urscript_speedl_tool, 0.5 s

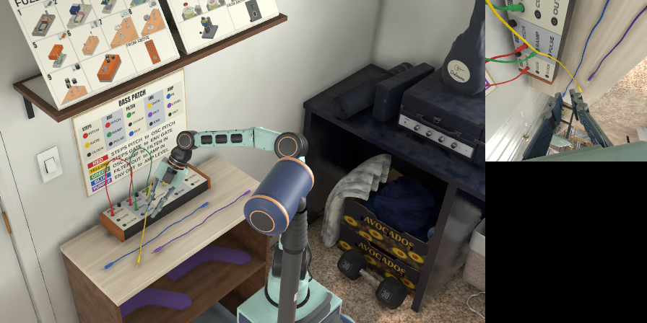R -295 1390 1486, -48 81 -33, 88 42 -23, 20. Base. Camera 1532, 1 62 78, 100 -1 0

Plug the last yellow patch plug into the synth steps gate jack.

speedl(in_tool([-0.056, 0.006, 0.103, -0.44, -0.50, 0.19]), a=5)
rq_move(218)
set_base([0.000, 0.000, 0.000])
